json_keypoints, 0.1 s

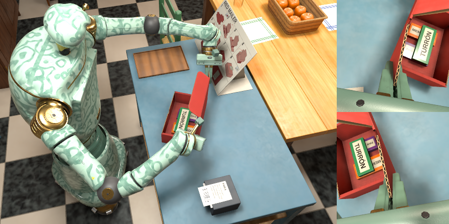R 604 -143 159, 24 60 -76, 94 -35 2, 3. L 653 160 160, 4 -64 -77, -100 -4 -2, 3. Base. Camera 558 -774 1213, -6 58 -82, 100 9 -1
{"right": {"points": [575.1, -215.2, 250.4, 593.0, -139.0, 158.6, 614.1, -146.9, 159.0]}, "left": {"points": [648.1, 236.3, 252.3, 641.6, 159.1, 159.9, 664.1, 160.0, 160.3]}, "base": [0.0, 0.0, 0.000]}

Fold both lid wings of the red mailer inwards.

{"right": {"points": [544.5, -199.2, 249.7, 584.4, -132.1, 158.0, 600.4, -144.1, 158.3]}, "left": {"points": [613.3, 230.2, 251.5, 630.4, 154.9, 159.2, 649.3, 161.3, 159.6]}, "base": [0.1, 0.0, 0.000]}
